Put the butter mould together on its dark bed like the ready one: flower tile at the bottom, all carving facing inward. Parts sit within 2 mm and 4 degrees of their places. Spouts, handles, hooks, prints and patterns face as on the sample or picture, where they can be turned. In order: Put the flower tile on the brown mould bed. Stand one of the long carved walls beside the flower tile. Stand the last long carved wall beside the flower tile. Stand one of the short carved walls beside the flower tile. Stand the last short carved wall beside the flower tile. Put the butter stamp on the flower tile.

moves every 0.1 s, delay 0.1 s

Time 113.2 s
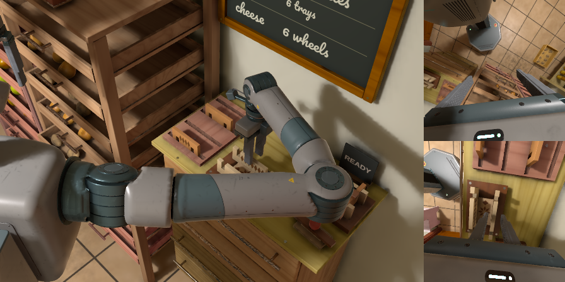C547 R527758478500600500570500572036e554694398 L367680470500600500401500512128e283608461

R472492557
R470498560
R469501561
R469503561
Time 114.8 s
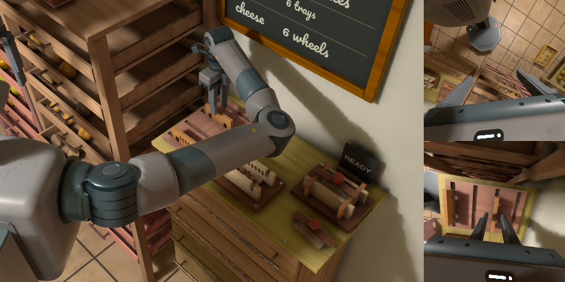C547 R502762531500600500570500572036e533708453 L367680470500600500401500512128e283607461

R499506499
R499514499
R499522498
R499525499
R500521499
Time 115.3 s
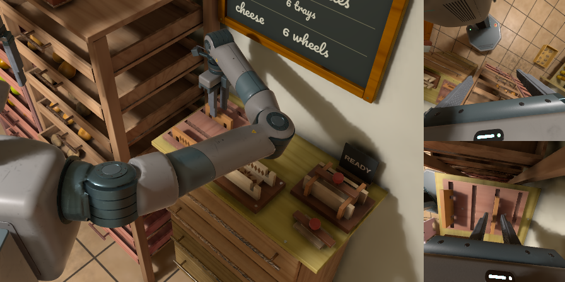C547 R502765531500600500570500572036e533710453 L367680470500600500401500512128e283607461

R500515499
R500508499
hold
hold
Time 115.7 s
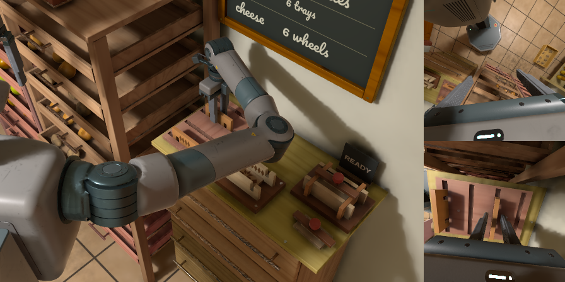C547 R502771531500600500570500572036e533712452 L367680470500600500401500512128e283607461

R499499499501500500464
hold
hold
hold
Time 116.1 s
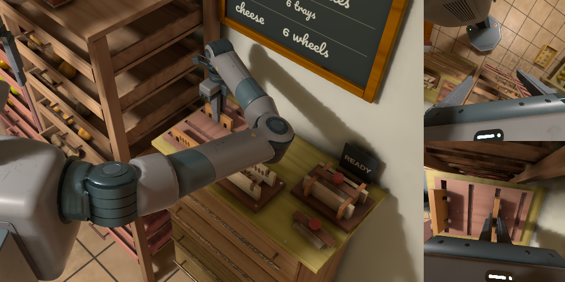C547 R502772531500600500570500572011e533712452 L367680470500600500401500512128e283607461

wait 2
R499491499
R499482497
R500471491500504499500
R502466482500511499500
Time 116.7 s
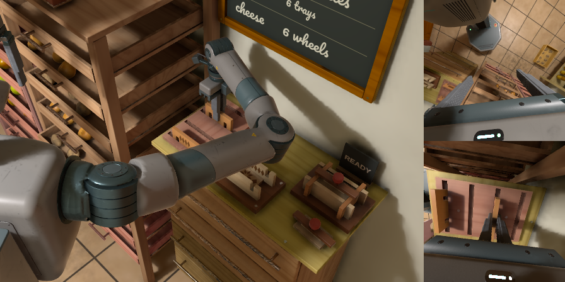C547 R503770531500600501570500572011e533712452 L367680470500600500401500512128e283607461

R505466468500526500500
R509468456500541500500
R510474447499553501500
R511478444499558500500
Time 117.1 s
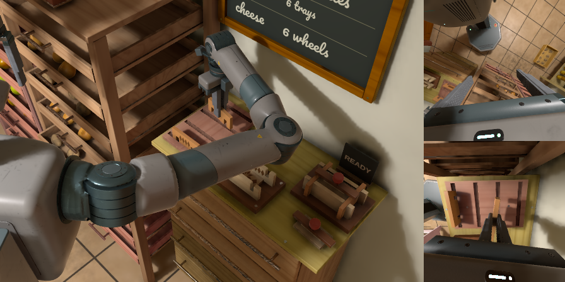C547 R504760523500600501584499554011e538708446 L367680470500600500401500512128e283607461

R511482442499560500500e524489455
R511485442500560500500e523488452
R511486441500560500500e522485450
R510487442500558501500
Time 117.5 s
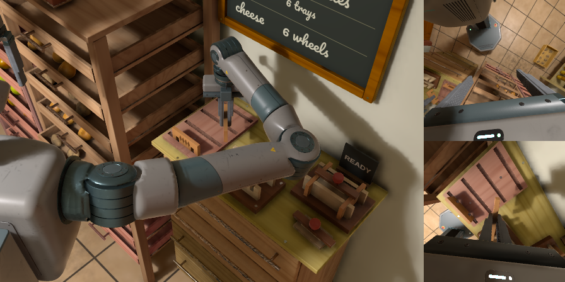C547 R508754505501600501600499491011e546704431 L367680470500600500401500512128e283607461

R510490445499549501500
R509493450499537501500
R507498460499522500500
R505502471
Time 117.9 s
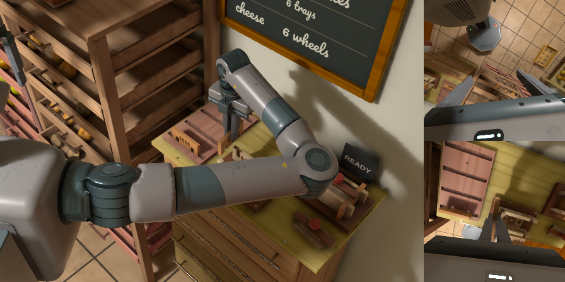C547 R511750487500600501578500438011e552699414 L367680470500600500401500512128e283608461

R502507483499504500500
R500508491
R499506497
hold
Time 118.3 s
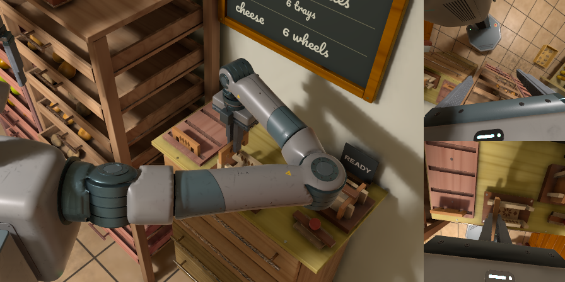C547 R513752480500600500572500430011e553697407 L367680470500600500401500512128e283608461

R499500499
hold
hold
R499504499
R498510499
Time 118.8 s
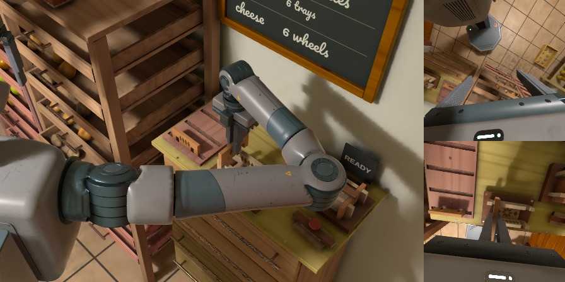C547 R513753479500600500572500430011e553697406 L367680470500600500401500512128e283608461

R498514499
R498515499
R497515500
R497514501
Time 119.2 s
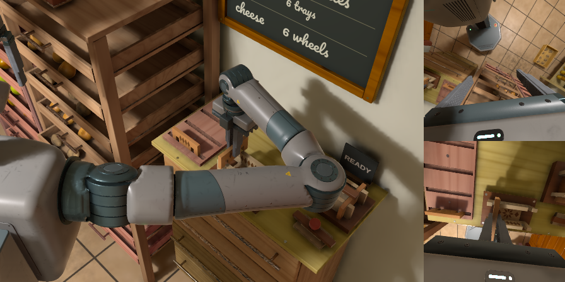C547 R512757480500600500572500430011e553698406 L367680470500600500401500512128e283608461

R496512501
R497509501
R498509500
R499508499
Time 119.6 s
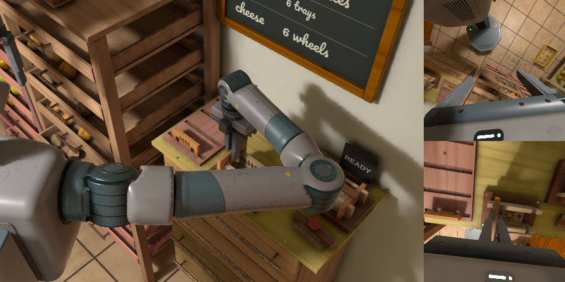C547 R512762480500600500572500430011e553700406 L367680470500600500401500512128e283608461

R499506499
hold
hold
hold
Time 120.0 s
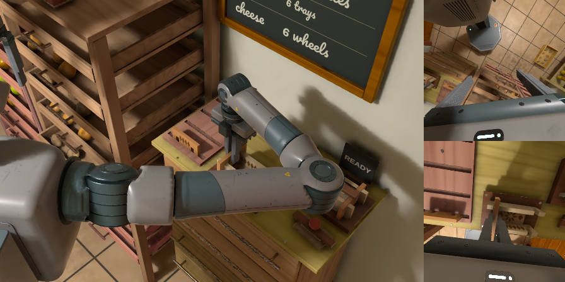C547 R512764480500600500572500430011e553700406 L367680470500600500401500512128e283608461

R499503499
R499507499
R499511499
R500512499
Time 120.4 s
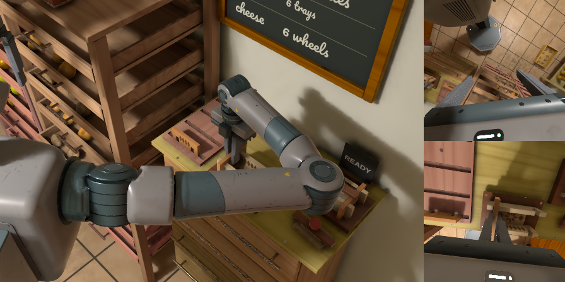C547 R512765480500600500572500430011e553701406 L367680470500600500401500512128e283608461

R499511499
R499507499
hold
R499502499
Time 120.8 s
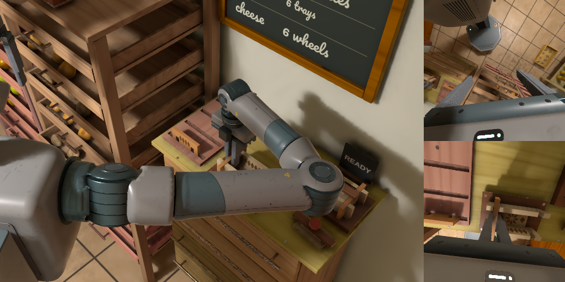C547 R512768480500600500572500430011e553702406 L367680470500600500401500512128e283608461

hold
hold
R499501499500500500525
R499500499
R499498499
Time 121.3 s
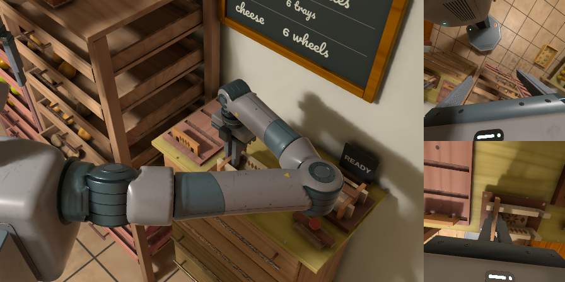C547 R512769480500600500572500430028e553702406 L367680470500600500401500512128e283608461

hold
hold
hold
hold
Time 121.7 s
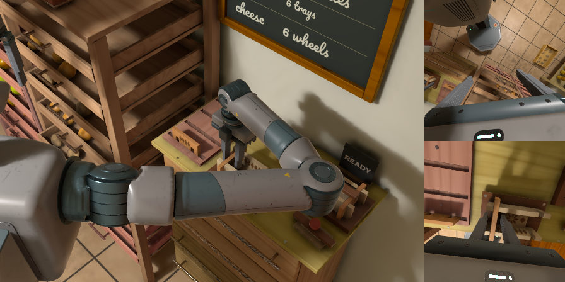C547 R512769480500600500572500430036e553702406 L367680470500600500401500512128e283608461

hold
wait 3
R499490499
R499480499
R497466500500497500500
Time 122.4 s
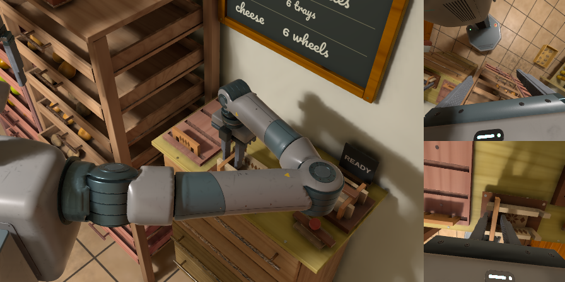C547 R512768480500600500572500430036e553702406 L367680470500600500401500512128e283608461

R494458502500493500500
R486460508500481500500
R477467514500469500500
R468479520500457500500e490506541
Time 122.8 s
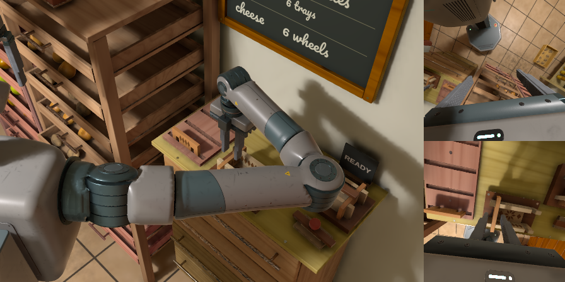C547 R511757481500600500577500436036e553700408 L367680470500600500401500512128e283608461

R463489523500450500500
R460498524500447500500
R460504524500446500500
R460507524500445500500
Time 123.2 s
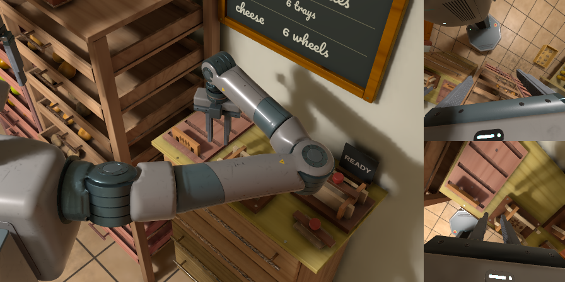C547 R500752488500600500598500482036e549702422 L367680470500600500401500512128e283607461

R460509525500445500500
R460511525500447500500e480508542
R461512524500451500500e480502540
R466513521501463500500e482499534
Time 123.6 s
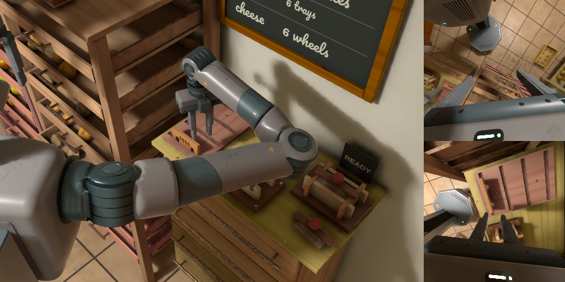C547 R487755497500600500590500543036e543707436 L367680470500600500401500512128e283607461

R471513517501475500500
R480512512
R487510507
R494507502
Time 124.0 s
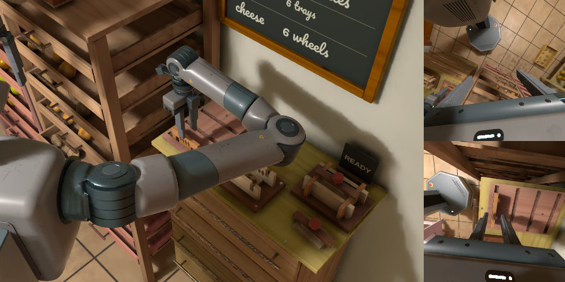C547 R477760503500600500570500571036e538707446 L367680470500600500401500512128e283608461

hold
R499500499500500500500
R499499499
hold
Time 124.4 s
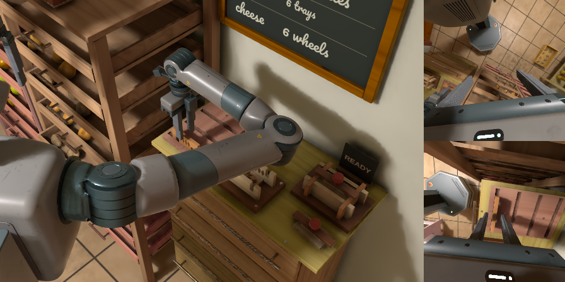C547 R476762504500600500570500572036e537709447 L367680470500600500401500512128e283608461

hold
R499507499
R499515499
R500522499
R500524499
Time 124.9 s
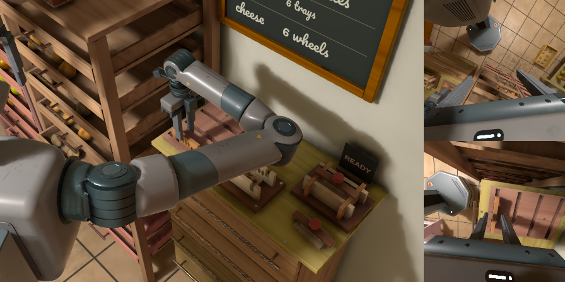C547 R476764504500600500570500572036e537709447 L367680470500600500401500512128e283608461

R500520499
R499515499
R499508499
hold
